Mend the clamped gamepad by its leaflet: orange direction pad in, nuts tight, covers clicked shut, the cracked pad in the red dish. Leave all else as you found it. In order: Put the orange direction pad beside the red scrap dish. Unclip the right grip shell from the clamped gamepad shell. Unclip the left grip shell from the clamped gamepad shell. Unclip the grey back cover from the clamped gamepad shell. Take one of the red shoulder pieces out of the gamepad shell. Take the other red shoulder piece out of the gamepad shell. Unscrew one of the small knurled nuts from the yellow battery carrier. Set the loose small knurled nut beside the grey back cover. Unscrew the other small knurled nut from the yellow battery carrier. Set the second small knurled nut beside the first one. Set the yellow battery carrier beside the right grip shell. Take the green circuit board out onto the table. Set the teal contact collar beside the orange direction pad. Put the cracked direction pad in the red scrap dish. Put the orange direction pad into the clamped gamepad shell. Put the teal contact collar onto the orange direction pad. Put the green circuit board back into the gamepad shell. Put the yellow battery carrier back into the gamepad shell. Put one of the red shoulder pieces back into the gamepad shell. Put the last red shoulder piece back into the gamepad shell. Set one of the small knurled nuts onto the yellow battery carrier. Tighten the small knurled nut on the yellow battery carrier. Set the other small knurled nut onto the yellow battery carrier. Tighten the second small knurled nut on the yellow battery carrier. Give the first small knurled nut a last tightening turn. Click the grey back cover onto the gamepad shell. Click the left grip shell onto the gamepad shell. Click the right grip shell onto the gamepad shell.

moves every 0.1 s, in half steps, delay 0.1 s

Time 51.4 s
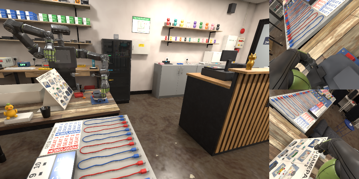C519 R322537531499600500542500409096t515488623i521606624m504606625r487607622l472604602e237471547 L433612522499600500474500597036t515478624i524426625m506429625r490459563l479460556e416538616

Lt504465488i498521495m500518494r500500497l500500498
Lt503473492i499517496m500514495l500500498
Lt502480495i499513498m500510497r500499497l500499498
Lt501486497i499510498m500508498l500499498
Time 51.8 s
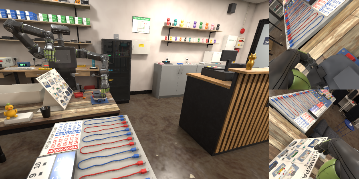C519 R322537531499600500542500409096t515488623i521606624m504606625r487607622l472604602e237471547 L433612522499600500474500597036t515479624i524426626m506429625r490459559l479460553e416538616

Lt501488498i499509499m500507498r500499498
Ll500499499
L495496504t501481496i498512498m500509497r499499499
Lt502473492i498516496m500513495
Lt502472492i498517496r500499499
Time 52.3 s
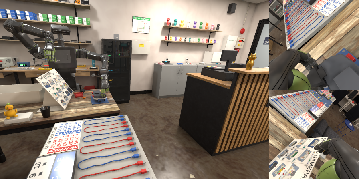C519 R322537531499600500542501409096t515488623i521606624m504606625r487607622l472604602e237471547 L433611522499600500474500597038t515480625i524426626m506429626r490458557l478458551e416538616

Lt503473492m499514495
Lt503473492
L496494501
L496490501
L497486503t502475493i498516496m500513496
L496484501
L496480501t502477494i499516496m500512496
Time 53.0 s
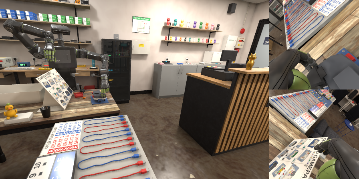C519 R322537531499600500542501409096t515488623i521606624m504606625r487607622l472604602e237471547 L433611522499600500474500597037t514479624i524426626m506429626r490457556l478458551e416537617

L496474501t502478495i499515497
L496470501t502479495
L497480503i498514497m500511496
L498482501i498513497m500510497
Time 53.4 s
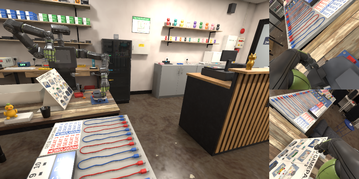C519 R322537532499600500542500409096t515488623i521606624m504606625r487607622l472604602e236471547 L433608523499600500474500597037t514480625i524427626m506430625r490457556l478458551e417536617

L500478500
L498480501
hold
hold
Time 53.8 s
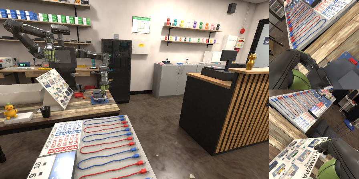C519 R322537531499600500542501409096t515488623i521606624m504606625r487607622l472604602e237471547 L433604522499600500474500597037t514480625i524427626m506430626r490457556l478458551e417535618

hold
hold
hold
L492478496e499484496
L484462491
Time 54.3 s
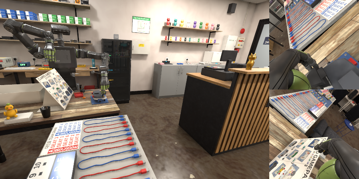C519 R322537531499600500542500409096t515488623i521606624m504606625r487607622l472604602e237471547 L433604523499600500474500597037t514480625i524427626m506430626r490457556l478458551e417534618

L470458479
L454472469
L436486454
L422500444
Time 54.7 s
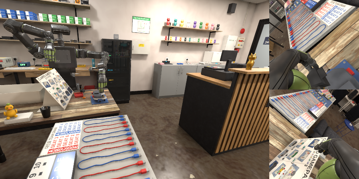C519 R322537531499600500542500409096t515488623i521606624m504606625r487607622l472604602e237471547 L427597518499600500474500597037t514480625i524427626m506430626r490457556l478458551e416531615

L413510437e462502431
L411516435499498498500e454502427
L412520435
L416524440
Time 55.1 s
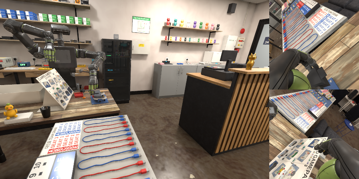C519 R322537531499600500542500409096t515488623i521606624m504606625r487607622l472604602e237471547 L409599504499600500474499597037t514480625i524427626m506430626r490457556l478458551e408531601

L424530445
L433534453
L445540462
L458542470
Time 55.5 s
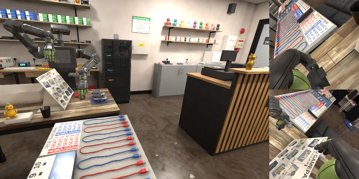C519 R322537531499600500542500409096t515488623i521606624m504606625r487607622l472604602e237471547 L393607492499600501474499596037t514480625i524427626m506430626r490457556l478458551e396536588

L470548481
L479548488e461530477
L490542495
L497530499
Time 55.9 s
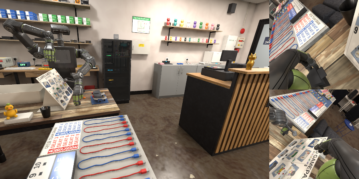C519 R322537531499600500542500409096t515488623i521606624m504606625r487607622l472604602e237471547 L386617487499600501474499596037t514480625i524427626m506430626r490457556l478458551e387543582

L499518503
Lt502483497i499510498m500507498
L499500503t501494499i500503499m500502499
Lt500501500i500499500m500499500
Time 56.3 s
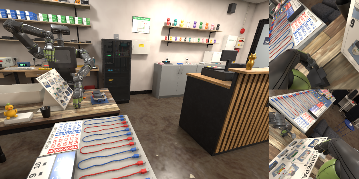C519 R322537531499600500542500409096t515488623i521606624m504606625r487607622l472604602e237471547 L386622486500600500473499596037t514480625i524427626m506430626r490457556l478458551e384546581

Lt500503500i500497500m500497500
Lt500505500i500495500m500495500
Lt501512499i499487499m500485499r500500503l501502502
Lt501509500i500491500m500488500r500501504l500501503
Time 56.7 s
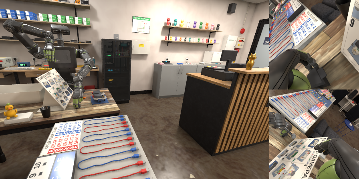C519 R322537531499600500542500409096t515488623i521606624m504606625r487607622l472604602e237471547 L386622486500600500473500596043t514484625i524424626m507427626r490457556l478458551e384547581

Lt501505500i500495500r500502507l501502506
Lm500499500r500501504l500501505
Lt500499500r500500504l500501502
Lr500500502l500500502
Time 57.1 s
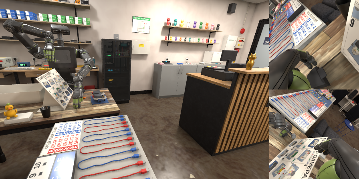C519 R322537531499600500542500409096t515488623i521606624m504606625r487607622l472604602e237471547 L386622486500600500473500596062t515492625i524415626m507415625r490459562l479461556e384547581

Lt500499500r500500502
Lr500500502
Lr500500502l500500502
Lr500501501
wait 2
L499496504
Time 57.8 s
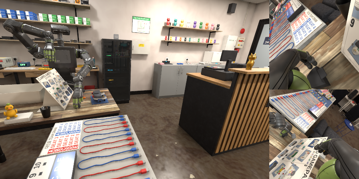C519 R322537531499600500542500409096t515488623i521606624m504606625r487607622l472604602e237471547 L386622486500600500473500596061t515491625i524415626m507416625r490460566l478461560e384547581

L501498504
hold
L499498503
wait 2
L499480504
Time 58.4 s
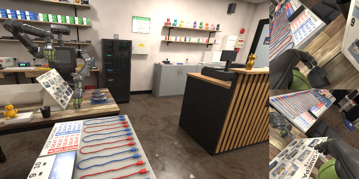C519 R322537531499600500542500409096t515488623i521606624m504606625r487607622l472604602e237471547 L386623486500600500473500596061t515491625i524415626m507416625r490460566l478461560e384547581

L499464504
L501458502
L499460503500498500500
L504466511500490500500
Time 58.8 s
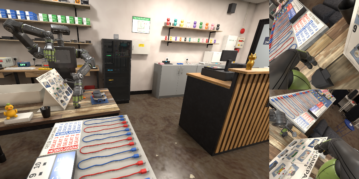C519 R322537531499600500542500409096t515488623i521606624m504606625r487607622l472604602e237471547 L387617486500600500473500596061t515491625i524415626m507416625r490460566l478461560e387543582

L511472520500480500500t500506500i500494500m500494500
L520478533500466500500t500514500i500487500m500486500e523470513
L528480545500454500500e527470516
L533482554500446500500e524472515
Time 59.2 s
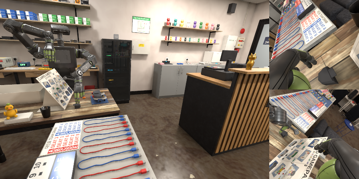C519 R322537531499600500542500409096t515488623i521606624m504606625r487607622l472604602e237471547 L389611490500600500459499591072t515496625i524409626m507410625r490460566l478461560e392537584

L536484557500440500500
L538480557500438500500
L537482559500438500500
L536480557500438500500
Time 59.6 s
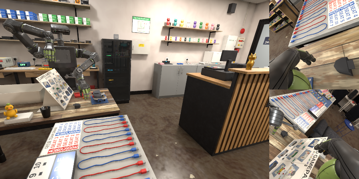C519 R322537531499600500542500409096t515488623i521606624m504606625r487607622l472604602e237470547 L397608502500600500425500566088t515505625i524402626m507402625r490460566l478461560e397532588

L537482559502438499500e506486504
L535484560502438499500
L537482559500438500500
L536482557500438500500
